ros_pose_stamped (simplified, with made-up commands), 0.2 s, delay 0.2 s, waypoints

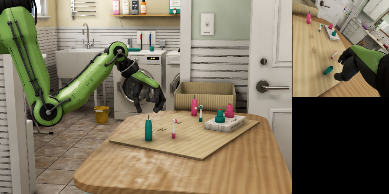R 486 -196 986, 0 0 -100, 98 -17 0, 40, tips 15 19 124, 23 74 126, 6 74 125, -10 40 66. Base. Camera 22 -1477 1292, 33 92 -19, 94 -34 -1
pose: {position: {x: 0.4857, y: -0.1961, z: 0.9863}, orientation: {x: -0.766, y: -0.643, z: -0.002, w: 0.000}}
gripper: {position: 0.0402}
thumb: {thumb_x: 0.0151, thumb_y: 0.0191, thumb_z: 0.1244}
index: {index_x: 0.0233, index_y: 0.0741, index_z: 0.1256}
middle: {middle_x: 0.0063, middle_y: 0.0745, middle_z: 0.1252}
ring: {ring_x: -0.0099, ring_y: 0.0403, ring_z: 0.0656}
base: {forward: 0.0000, left: 0.0000, turn_left: 0.000}

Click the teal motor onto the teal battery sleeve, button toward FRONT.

pose: {position: {x: 0.4881, y: -0.1907, z: 0.9541}, orientation: {x: -0.766, y: -0.643, z: -0.002, w: 0.000}}
gripper: {position: 0.0399}
thumb: {thumb_x: 0.0154, thumb_y: 0.0190, thumb_z: 0.1244}
index: {index_x: 0.0233, index_y: 0.0733, index_z: 0.1256}
middle: {middle_x: 0.0066, middle_y: 0.0740, middle_z: 0.1252}
ring: {ring_x: -0.0099, ring_y: 0.0403, ring_z: 0.0657}
